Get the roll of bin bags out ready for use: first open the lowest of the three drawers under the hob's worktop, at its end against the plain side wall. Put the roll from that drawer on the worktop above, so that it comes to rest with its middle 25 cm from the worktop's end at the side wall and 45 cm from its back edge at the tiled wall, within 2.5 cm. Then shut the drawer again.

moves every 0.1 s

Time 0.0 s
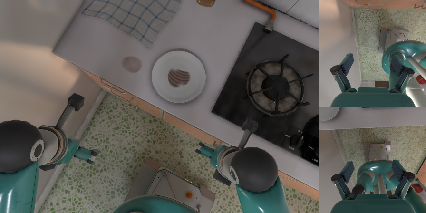C581 R538653239500600500589500454096e555614172 L448637248500600500589500454096e439605182

R500499500 L500499500
L498509500501498498500
L496526501501494496500
L494540502502490494500
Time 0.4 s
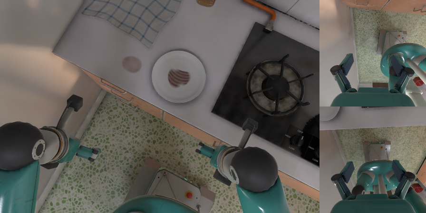C581 R538653239500600500589500454096e555614172 L447644248504600501591497459096e438605179

L493549503503488492500
L493553504503488491500
L493554504503488491500
L494554506503487491500
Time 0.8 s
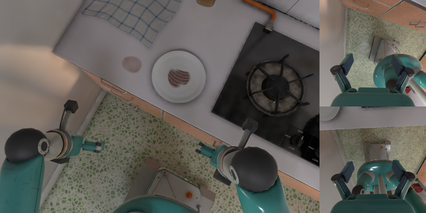C581 R538653239500600500589500454096e555614172 L444668250517598507596485476096e440604175

L494554507504487492500
L495554507504488492500
L495554508503488491500
L495554510503487491500
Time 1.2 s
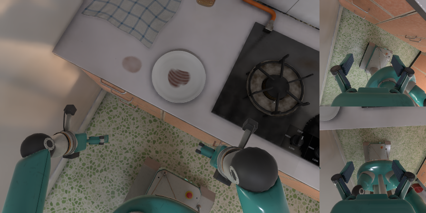C581 R538653239500600500589500454096e555614172 L442692254528595515596473494096e440604181

L496554511503487492460
L497553512504488492460
L498553513504488491460
L498554514503487491460
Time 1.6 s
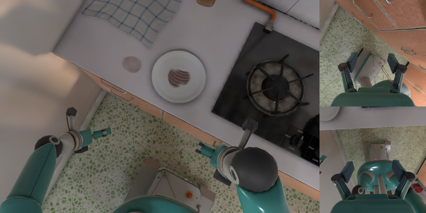C581 R538653239500600500589500454096e555614172 L441716259536590525591460510073e435609195

L498554515503487492460
L499553516504488492470
L499552516504488492500
L499553518503487492500
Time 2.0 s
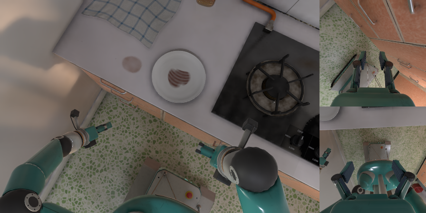C581 R538653239500600500589500454096e555614172 L440739265541584536582449525036e425623212

L500553519503487491500
L500552520504487491500
L500551520505487491500
L500551521504487492500
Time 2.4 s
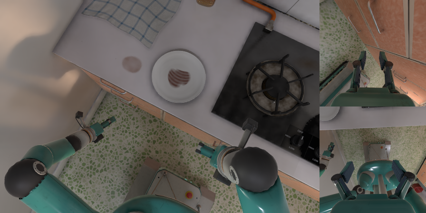C581 R538653239500600500589500454096e555614172 L440762273544577547569438538036e415645226

L500552521504487492500
L501552521504488491500
L501552521504487491500
L500551521504487492500
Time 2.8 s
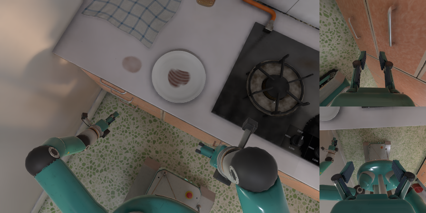C581 R538653239500600500589500454096e555614172 L440785281543569558552428547036e412671234

L500551521505487492500
L500549520505487492500
L501546519504488492500
L501538516503490493500
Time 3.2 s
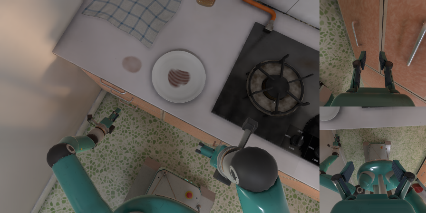C581 R538653239500600500589500454096e555614172 L440807289540561568534421551036e414697236

L501530513503492495500
L500520510503495497500
L501513508502496498500
L501506505
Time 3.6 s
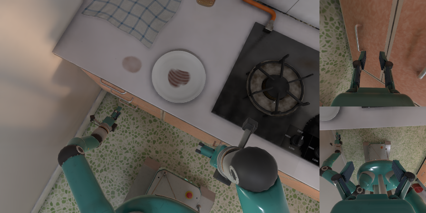C581 R538653239500600500589500454096e555614172 L440816292538558572527418551036e417711234

L501502502
hold
hold
hold
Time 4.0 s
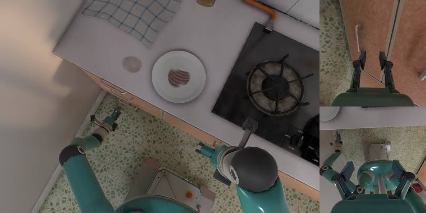C581 R538653239500600500589500454096e555614172 L440816292537558573527418551036e418712234

hold
hold
L500497501
hold
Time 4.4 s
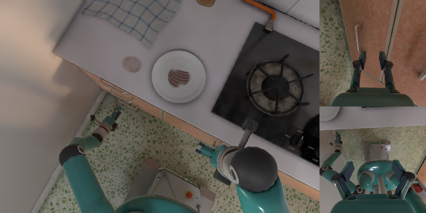C581 R538653239500600500589500454096e555614172 L440816293537558573527418551036e418712235

L500498500500500499500
hold
hold
R500499499 L500499500
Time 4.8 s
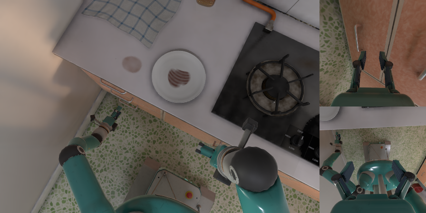C581 R538653239500600500589500454096e555614172 L440816293538557573526418551036e418712234

R500504499e500505500 L500504500e500505500
R500511499e500513500 L500511500e500513500
R500519500e500519500 L500519500e500520500
R499524500e501520499 L500524500e501526499
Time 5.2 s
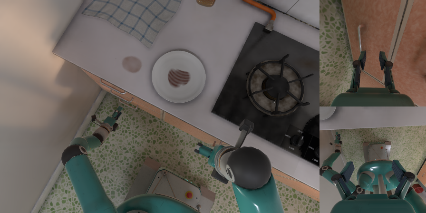C581 R538659239500600500589500454096e556618172 L440822293538557573526418551036e418717234

R499525500e501520499 L500525500e502527499
R500521500e501520499 L500521500e501523499
R500518499e500520500 L500518500e500520500
R500518499e500521500 L500518500e500520500
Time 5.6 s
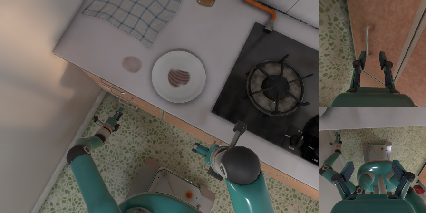C581 R538669239500600500589500454096e556627171 L440832293538557573526418551036e418727234

R500519500e500521500 L500519499e500521500
R500516500e499521501 L500516500e499517501
R500509499e498518502 L500509500e498510502
L500502500
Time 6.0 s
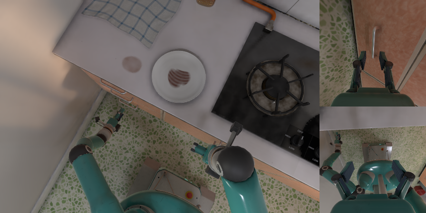C581 R538675239500600500589500454096e556636172 L440838293538557573526418551036e418734234

hold
hold
hold
hold
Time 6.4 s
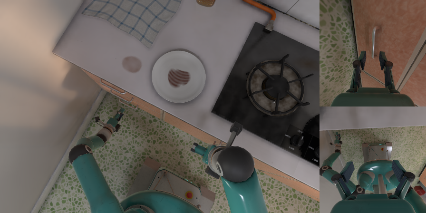C581 R538675239500600500589500454096e555636172 L440838293538557573526418551036e418734235

R500499500 L504505508
L508511516
L511515520
L510514519
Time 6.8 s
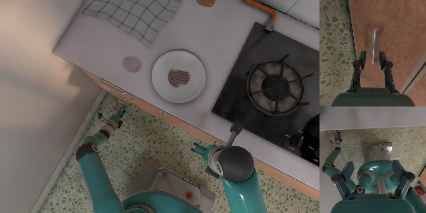C581 R538675239500600500589500454096e555636172 L443843299538557573526418551036e423740235

L509512517
L507509514
L506508512
L505507510500500501464
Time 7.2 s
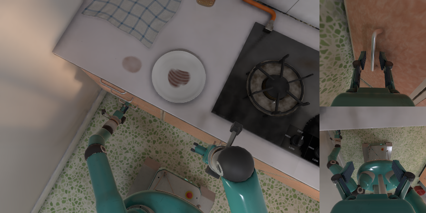C581 R538675239500600500589500454096e555636172 L446848305538557573526418551036e429747235

L503505507
hold
L500499501
hold
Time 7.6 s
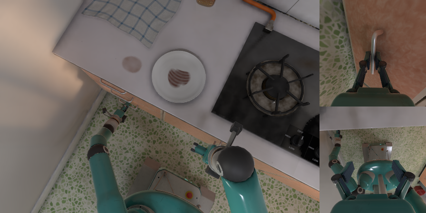C581 R538675239500600500589500454096e555636172 L447848307538557573527418551009e431750235

hold
L500500499500500500500
hold
hold
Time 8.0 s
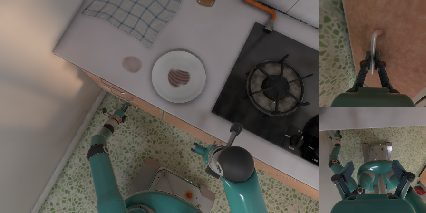C581 R538675239500600500589500454096e555636172 L447848307538557573526418551009e431750235

L495499490
L491499481
L487499474
L486499472
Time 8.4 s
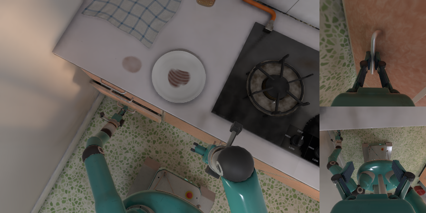C581 R538675239500600500589500454096e555636172 L443848299538557573526418551009e427747233

L484499469
L483499466
L481499463
L480499461
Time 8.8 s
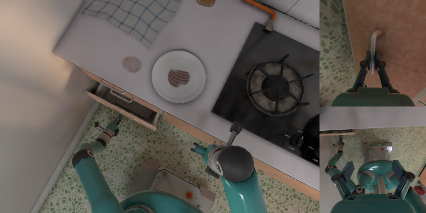C581 R538675239500600500589500454096e555636172 L435848284537557573526418551009e417745229

L478499458
L477499457
L477499456
L477499456
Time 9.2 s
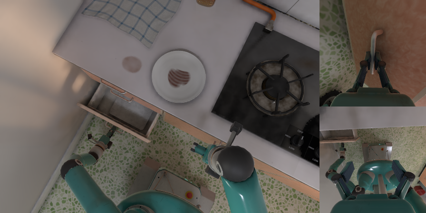C581 R538675239500600500589500454096e555636172 L427848268538557573526418551009e407743219

L478499458
L479499461
L481499464
L482499466
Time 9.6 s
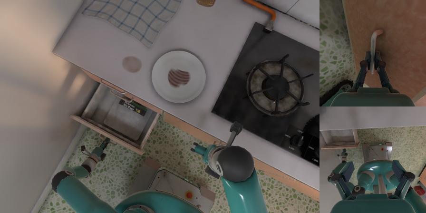C581 R538675239500600500589500454096e555636172 L417848249538557573526418551009e398743207

L484499469
L485499472
L487499476
L488499479
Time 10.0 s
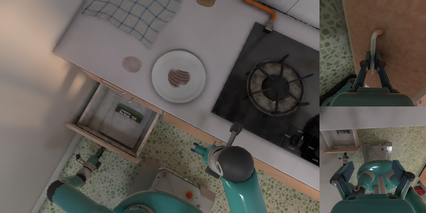C581 R538675239500600500589500454096e555636172 L411848238538557573526418551009e394743197

L490499482
L491499485
L493499488
L494499490500500501527
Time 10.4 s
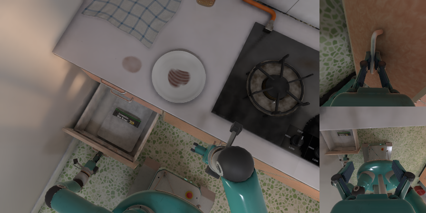C581 R538675239500600500589500454096e555636172 L408848231538557572526418551009e392743192

L496499493
hold
hold
hold
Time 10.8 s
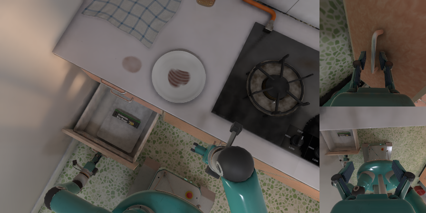C581 R538675239500600500589500454096e555636172 L407848230538558572527418551036e392743191

L500499500
hold
hold
L494487489
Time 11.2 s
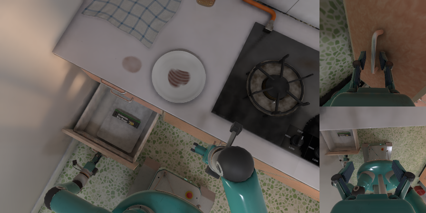C581 R538675239500600500589500454096e555636172 L407848230538558572527418551036e392743191

L489475479499500499500
L490469481493501497500
L496468489486503494500
L498466495482504494500
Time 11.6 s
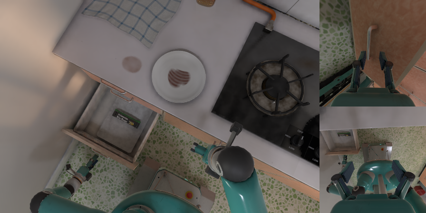C581 R538675239500600500589500454096e555636172 L404835223542565563524425561036e386729189

L500464497481505495500
L501462499481506496500
L501460500481506498540
L502458504481506500540
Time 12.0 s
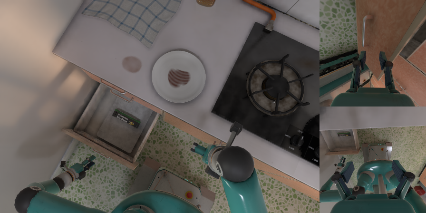C581 R538675239500600500589500454096e555636172 L404819222549577540526443578036e385706198

L503457508481507503540
L505458515483508506540
L508460523484509508537
L511466532486510510500
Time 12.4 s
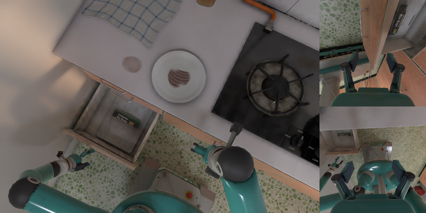C581 R538675239500600500589500454096e555636172 L406802230544589514540467585081e394683209

L513473539489510512500
L514483544491509514500
L515490548493508515500
L515496549495506516500
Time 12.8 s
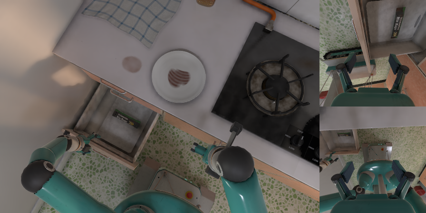C581 R538675239500600500589500454096e555636172 L413796249525597498556487582085e408673223

L515500548498504516500
L517505545500502516500
L517509542501501515500
L518514538502500515500
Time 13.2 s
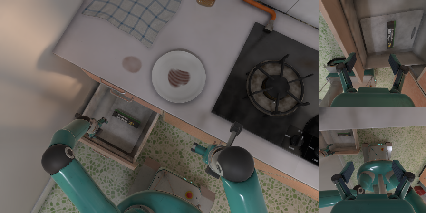C581 R538675239500600500589500454096e555636172 L420799268502600497560501580085e421676235

L518519534504499515500
L519525529505498514500
L520531524505497514500
L520537518506496514500
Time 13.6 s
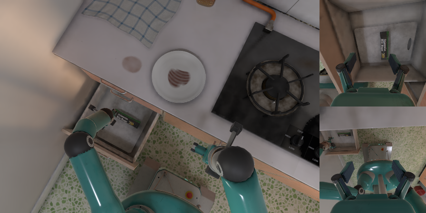C581 R538675239500600500589500454096e555636172 L429811280481598503557509582085e432687246

L520541514507495515500
L520544510510495515500
L520545508512495515500
L518542506514496513500
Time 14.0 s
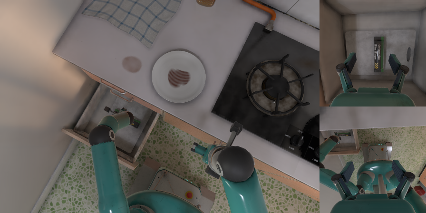C581 R538675239500600500589500454096e555636172 L438830285461591514549508587085e445708252

L516536505514497512500
L511526503511497508500
L506516502508498505500
L502506500504499503500
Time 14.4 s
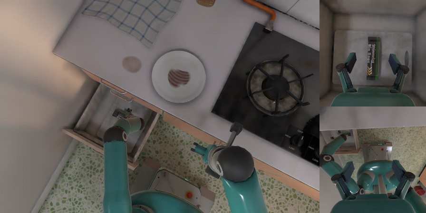C581 R538675239500600500589500454096e555636172 L442840287451583525546500589085e454724252

hold
L499499499
hold
hold
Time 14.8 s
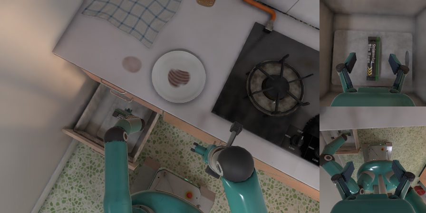C581 R538675239500600500589500454096e555636172 L442840286450583525546500589085e455725252

hold
hold
hold
hold
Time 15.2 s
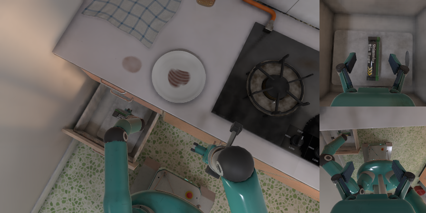C581 R538675239500600500589500454096e555636172 L442840286450583525546500589085e455725252

L499513501
L499527503500501500500
L500534502
L500531502
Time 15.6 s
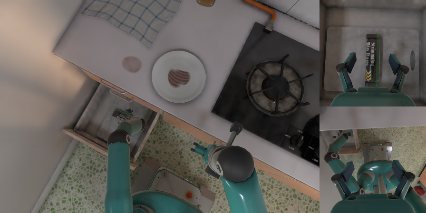C581 R538675239500600500589500454096e555636172 L442852287450583525546501589085e456735249

L499527501
L499522501
L500519501
L499517501501500500460
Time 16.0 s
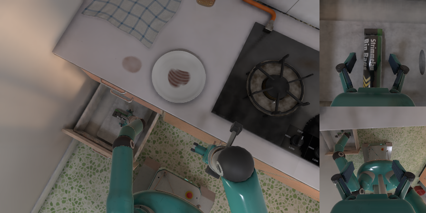C581 R538675239500600500589500454096e555636172 L441862288450583525546501589085e459748244

L499511500501501500460
L500504500500501500460
L500500501500500499460
L500499500500500499460
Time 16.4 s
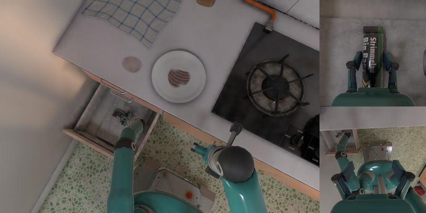C581 R538675239500600500589500454096e555636172 L441864288451583526546500589050e460752241

L500498500501500500460
L500498500501500500490
L500498500500500500490
L500498500500500500490
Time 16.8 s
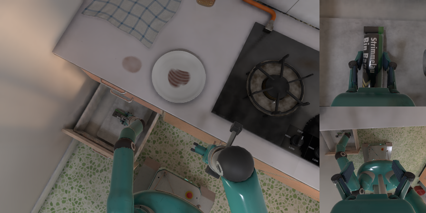C581 R538675239500600500589500454096e555636172 L441864288451583526547500588049e460752242

hold
hold
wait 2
L500498501
hold
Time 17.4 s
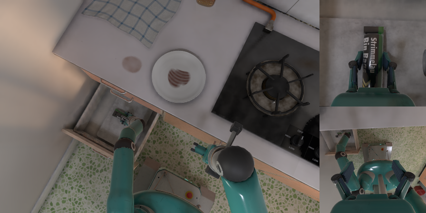C581 R538675239500600500589500454096e555636172 L441864288451583526547500588049e460752242

hold
hold
L499481498
L498463496
L498450496500501500500
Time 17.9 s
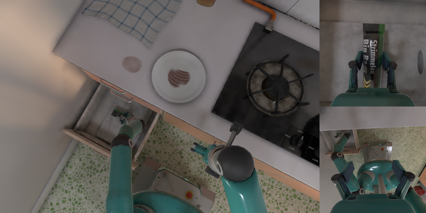C581 R538675239500600500589500454096e555636172 L441857288451583527547499588050e457742246

L497445494499502500500
L496442495499504500500
L496441495500506500500
L496442494500506501500
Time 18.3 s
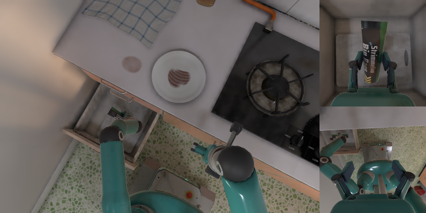C581 R538675239500600500589500454096e555636172 L440834285453583530552499585049e450717253

L495442494500506501500
L495443495499507500500
L495443495499507500500
L495443494500506500500
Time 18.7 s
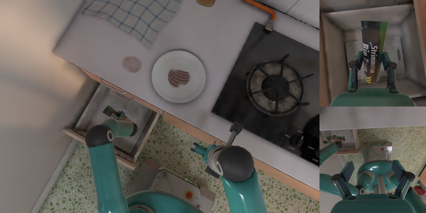C581 R538675239500600500589500454096e555636172 L438810283456583534561500579049e446693251

L495442494500506500500
L495442494500507500500
L495443495500507501500
L495443495500506501500
